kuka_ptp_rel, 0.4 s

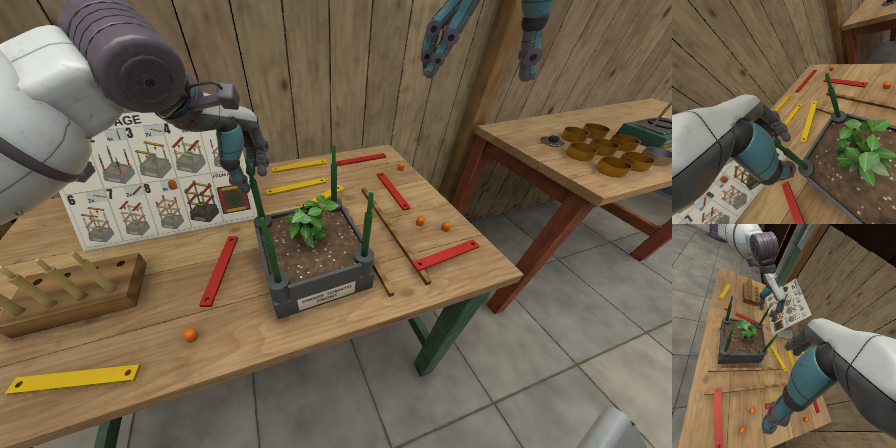R joints 117 93 -46 112 118 -88 -19, 523 -481 393, 0 -1 -100, 71 71 -1, 119, tips 21 -14 152, 30 130 154, 6 130 154. L joints 120 25 -71 110 66 -76 42, 700 -134 219, 0 -5 -100, -75 67 -3, 36, tips 21 -30 153, 34 -86 155, 9 -86 155. Torso joints 281. Base. Head -32 43. Camera 248 -44 495, 62 -39 -68, -53 -85 0

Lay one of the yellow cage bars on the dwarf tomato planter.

R: PTP_REL {A1 0.10, A2 -0.20, A3 0.14, A4 -0.10, A5 -0.07, A6 -0.21, A7 0.15}
L: PTP_REL {A1 3.93, A2 -0.75, A3 1.93, A4 -1.66, A5 4.21, A6 -2.28, A7 -0.67}
SET_torso({t1 -1.2})
